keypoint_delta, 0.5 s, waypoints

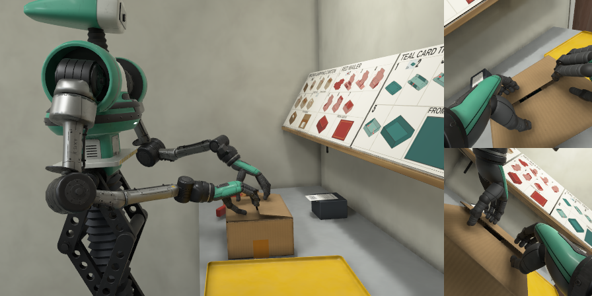R 63 354 1141, 60 78 17, 75 -62 22, 29, tips 14 28 123, 21 72 125, 4 71 125, -12 72 122, -27 74 109. L 85 353 1256, 0 98 -20, -100 2 8, 78, tips 15 0 125, 21 -93 125, 4 -94 125, -13 -94 121, -28 -96 107. Base. Camera 503, -1 14 99, 100 6 0

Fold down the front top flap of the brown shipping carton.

R500510501472524492527480508t509463500i500501500r500500500l500500500 L502516499491498502501502502t500501499i500499500m500501500r500500500l500499500 B500500500
